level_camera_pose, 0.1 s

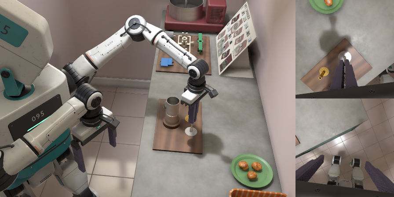R -166 856 685, 0 100 0, -65 0 -76, 128. L 189 964 961, 1 100 0, -65 0 -76, 5. Base. Camera 1122, 0 66 75, 100 0 0
R459714421500600500435500424128 L547741490501600500435500424005 B500500500

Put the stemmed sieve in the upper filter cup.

L544731496500600500435500424000
